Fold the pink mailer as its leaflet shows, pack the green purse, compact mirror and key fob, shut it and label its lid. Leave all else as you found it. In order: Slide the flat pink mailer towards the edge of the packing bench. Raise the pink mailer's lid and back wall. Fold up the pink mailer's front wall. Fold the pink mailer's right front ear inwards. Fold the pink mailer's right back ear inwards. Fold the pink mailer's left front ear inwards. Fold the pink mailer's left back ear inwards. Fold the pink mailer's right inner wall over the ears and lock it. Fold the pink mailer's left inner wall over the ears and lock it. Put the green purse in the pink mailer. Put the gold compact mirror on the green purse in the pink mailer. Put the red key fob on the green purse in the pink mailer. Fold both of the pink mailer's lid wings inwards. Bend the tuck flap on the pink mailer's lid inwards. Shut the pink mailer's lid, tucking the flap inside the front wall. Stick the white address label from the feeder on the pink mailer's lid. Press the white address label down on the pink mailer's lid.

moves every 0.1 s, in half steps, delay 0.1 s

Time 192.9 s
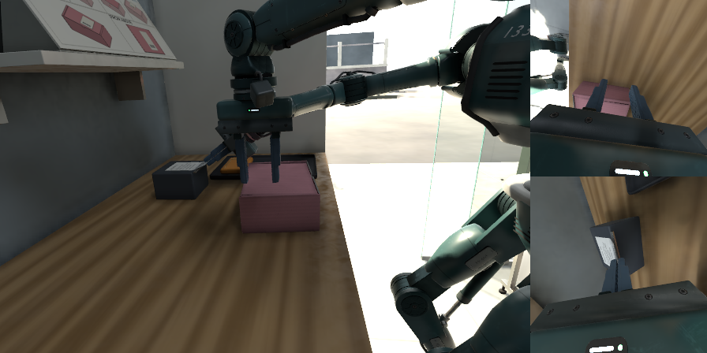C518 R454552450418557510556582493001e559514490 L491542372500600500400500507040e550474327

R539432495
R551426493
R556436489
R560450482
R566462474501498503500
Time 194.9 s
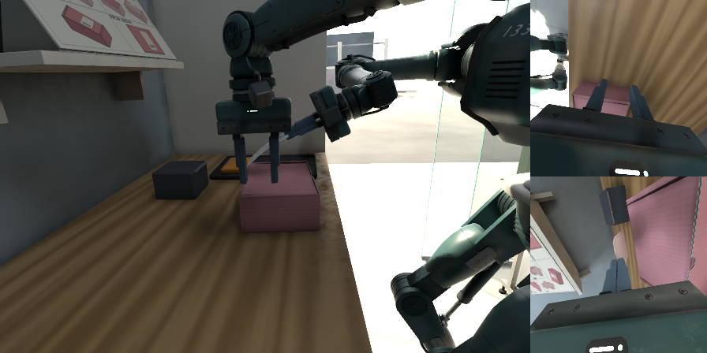C518 R506532424409540505540591497000e559502496 L491542372500600500400500507040e550474327

R502530501500492500500e503492507 L501496534
R499518502 L501492566
R499514502 L503490582500498500500e483490558
R500516500 L503492582e485490562
R508520498e497500493 L503492582500498500500
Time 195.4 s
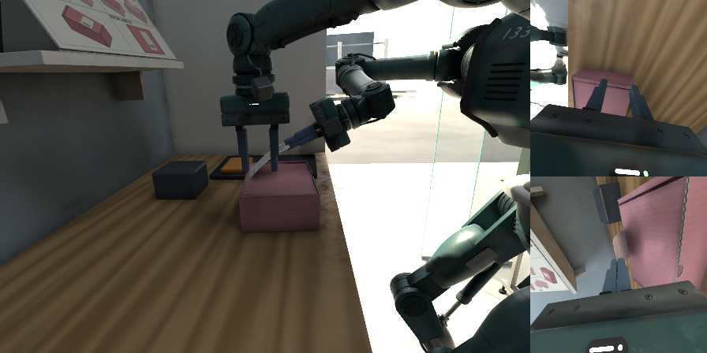C518 R506538424409541502541591499000e560501497 L491540385500600500400500506040e547474335

R514526500501500503500 L502492583500498500500
R516526498498500506500e493476481 L502492583
R516528498500500507500e489452466 L505494583502498501500
R513526499500500507500e489442456 L506502581
R512530501500500507500e490454450 L507510579500498500500
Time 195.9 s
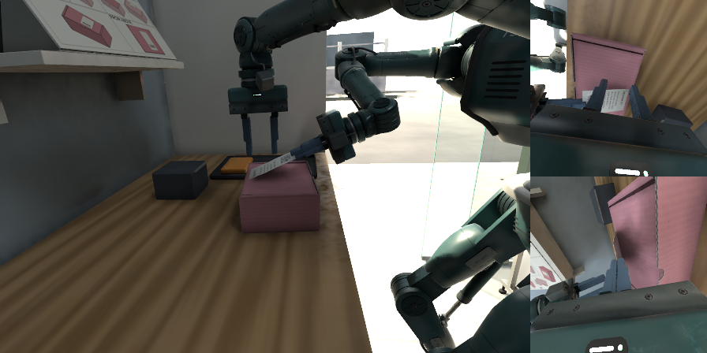C518 R509545423407536502536593499000e558496493 L492538407500600500400500505040e544474352

R509530501501500506500e491464456 L508522578
R507528500501500503500e493478459 L510536567500498500500
R503518499e496490473 L509556544
L508568520501498503500
R500500500500500500500 L506556506
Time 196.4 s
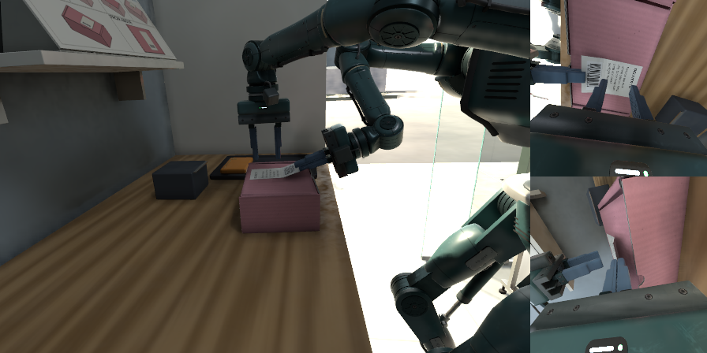C518 R511551424406533502533594499000e556488483 L494548424500600500400501503040e544480368

L502534501
L498522499
L500520500
hold
hold
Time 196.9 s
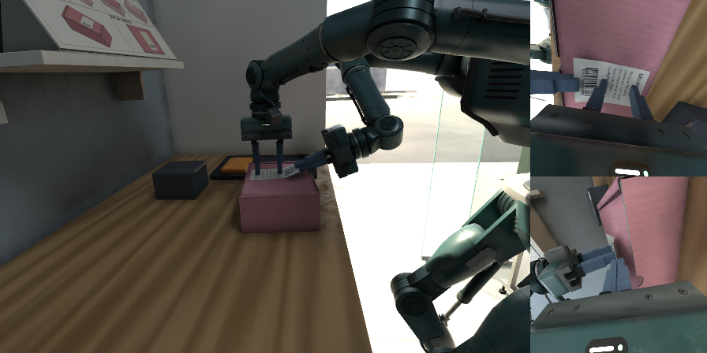C518 R511552424406533502533594500000e556488483 L494555424499600500400499503040e543484368

hold
R500494500499500502512 L501510498
R503494499 L501510498499500497500
R514496500499504497500
R527500499500506493500
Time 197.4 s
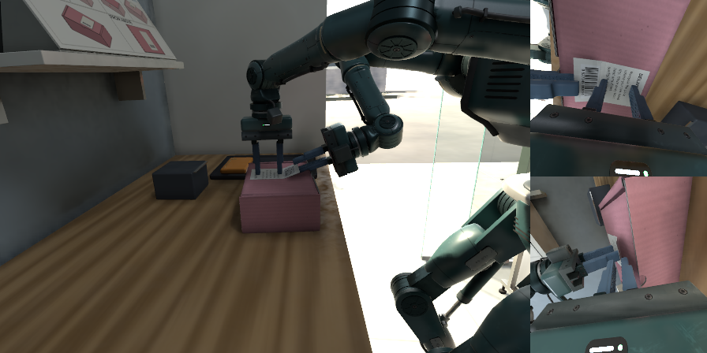C518 R511551424406533502533594499012e556488483 L494555424499600500400499502039e543484368

R532500500498506492500
R529500507498506492500 L501508498
R529490543497512486500 L507494497
R527474581496516481500 L516480498
R521466601496518478500 L530472498
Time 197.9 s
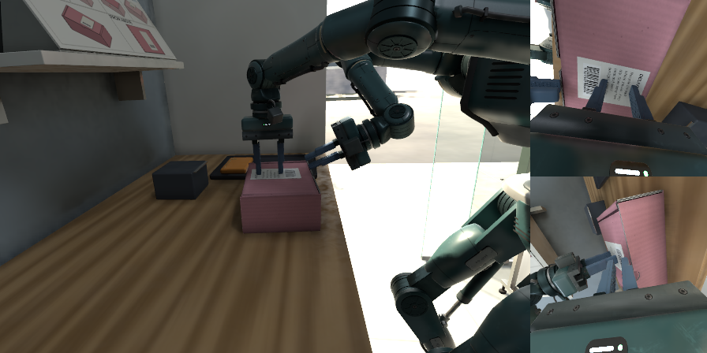C518 R519549430410542509542591494012e557487485 L495554424500600500400500502040e543484368

R515466604497518476538e554452599 L542478499500500500500
R510468603497518476500e563454596 L540498498
R510466603496518478500e572462594 L533512498
R512466604496518478500e578472588 L518518498
R513470595496518478500e577478576 L507518500
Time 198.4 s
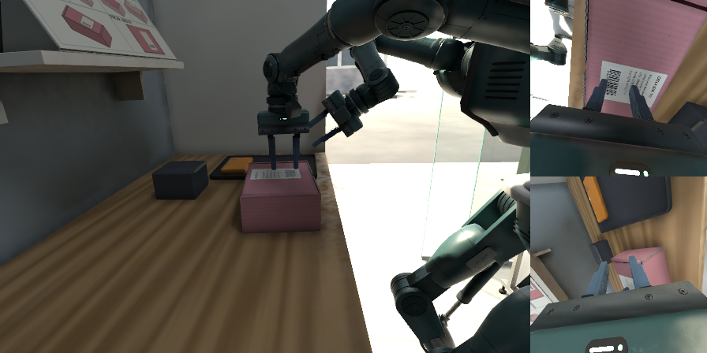C518 R522540457423560520558580483041e572476511 L504553424500600500400500502040e544478362

R508482560497512486500 L502520501
R502492523 L500518500
L498512499
hold
R498502499
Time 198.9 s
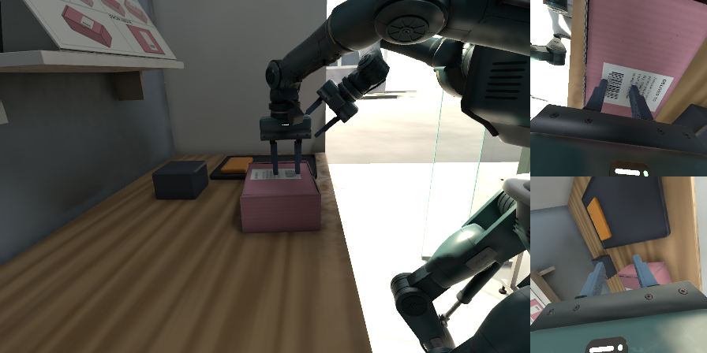C518 R524536468430567524563574478050e583473522 L505556424499600500400499502039e543480362

hold
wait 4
R496502502
hold
hold
hold
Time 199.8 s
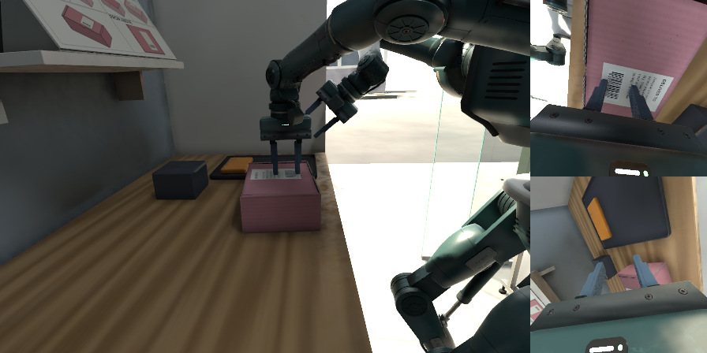C518 R523536468430567524563575478050e582473522 L505556424499600500400499502039e543480362

L501466488498500499520
L505426472
L513426441
L521456411e516456407
L522480392e520466395
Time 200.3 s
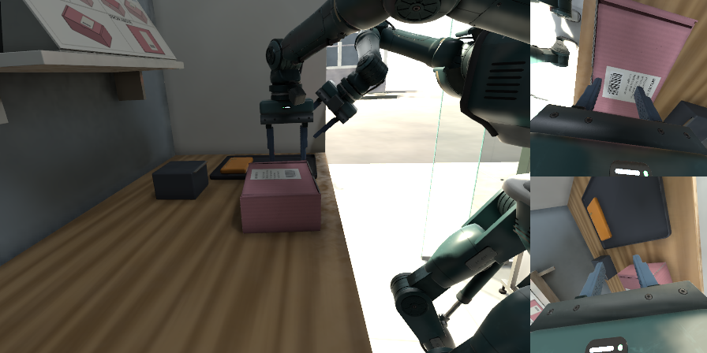C518 R523536468430567524563574478050e582473522 L506545418499600500400499502059e545473355

L523486387e526476392
L523490387e533484394
L523490387e538490398
L524490389e544496399
L524490389e550500404
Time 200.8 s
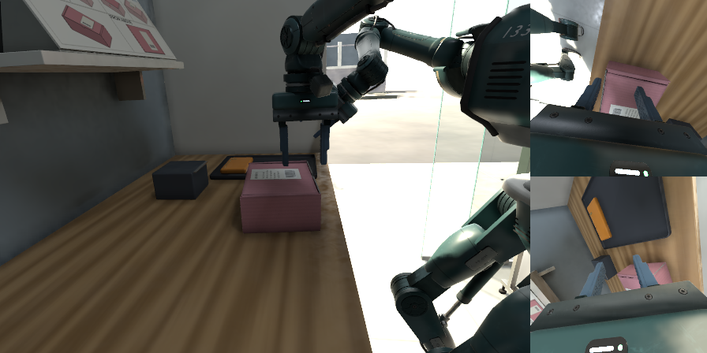C518 R523536468430567524563574478050e582473522 L512540389499600500400499502059e552467328

L524488389e555506407
L523488390500500500500e558522406
L521490389e560538408
L520490395e560536422
L513494434
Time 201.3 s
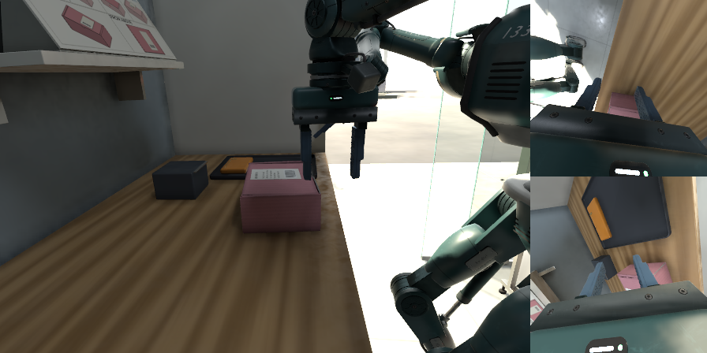C518 R523536468430567524563574478050e583473522 L519537356499600501400499502059e571473298

R500500500 L506498477
hold
hold
hold
hold
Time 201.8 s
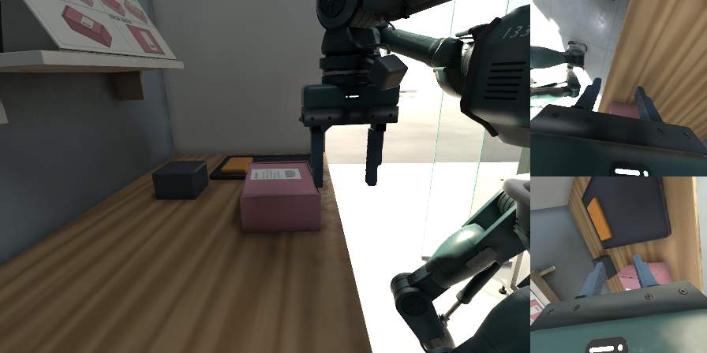C518 R523536468430567524563574478050e582473522 L521537351499600500400499502059e573474297

hold
hold
hold
hold
hold
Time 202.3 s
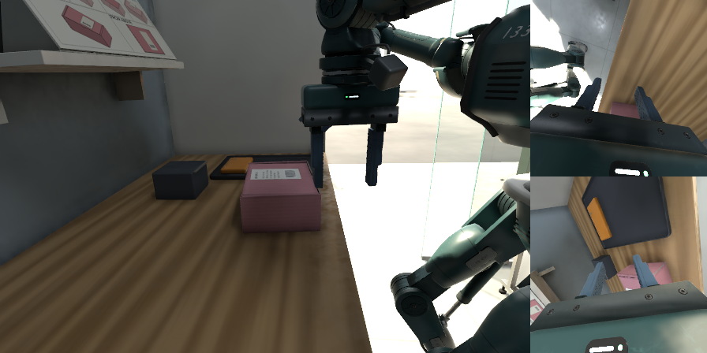C518 R523536468430567524563574478050e582473522 L521537351500600500400500502059e572474297

hold
hold
hold
hold
hold
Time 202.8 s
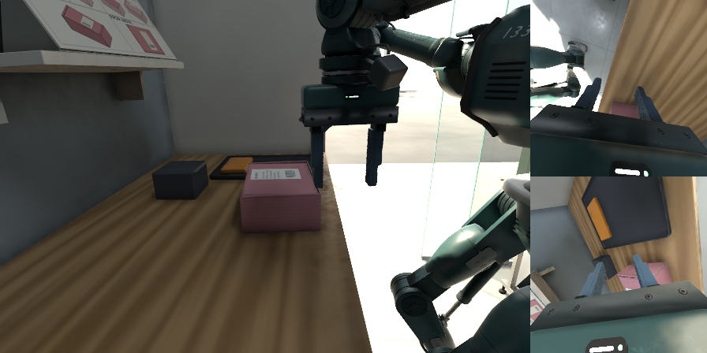C518 R523536468430567524563574478050e582473522 L521537351500600500400500502059e572474297

done
